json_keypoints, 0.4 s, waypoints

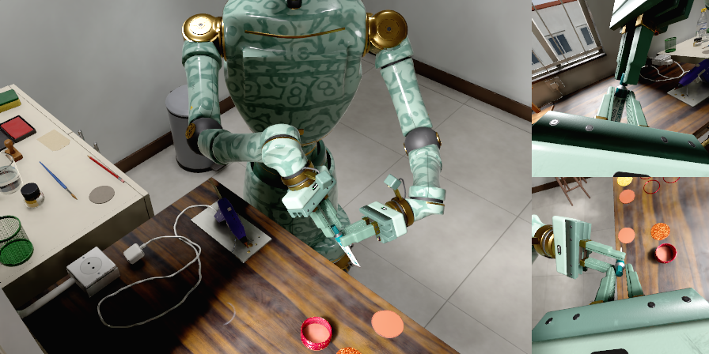R 665 54 197, 31 50 -81, 80 -60 -6, 19. L 674 78 171, 40 -91 -10, -82 -30 -49, 21. Camera 1386 -71 1040, -72 -1 -69, 1 100 -3
{"right": {"points": [627.4, -6.0, 294.0, 649.5, 65.2, 197.9, 680.7, 41.8, 195.7]}, "left": {"points": [626.7, 187.8, 182.8, 657.6, 72.2, 160.6, 691.1, 84.5, 180.8]}}

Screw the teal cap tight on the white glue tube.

{"right": {"points": [628.0, -5.8, 294.2, 652.6, 63.6, 198.0, 678.8, 43.8, 196.1]}, "left": {"points": [626.7, 187.9, 182.9, 658.0, 72.4, 160.9, 690.6, 84.4, 180.7]}}
